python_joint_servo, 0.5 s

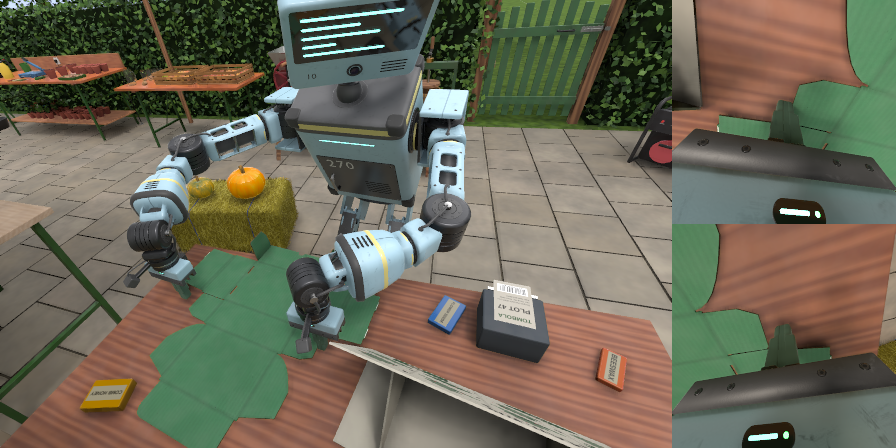R joints 119 37 -101 67 -86 79 -152, 632 -304 22, 0 0 -100, 4 -100 0, 0. L joints 108 15 -84 62 78 -89 49, 624 110 12, 0 2 -100, 3 -100 -2, 0. Torso joints 368. Base. Camera 941 347 657, -70 -37 -62, -41 91 -9
right.servo_j([2.075, 0.641, -1.770, 1.162, -1.497, 1.373, -2.661])
right.gripper.move(0.000)
left.servo_j([1.893, 0.261, -1.459, 1.087, 1.362, -1.554, 0.850])
left.gripper.move(0.000)
torso.move(0.368)
base.move(0.000, 0.000, 0.000)

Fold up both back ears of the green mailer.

right.servo_j([2.069, 0.639, -1.770, 1.167, -1.501, 1.365, -2.644])
left.servo_j([1.882, 0.261, -1.445, 1.081, 1.376, -1.536, 0.830])
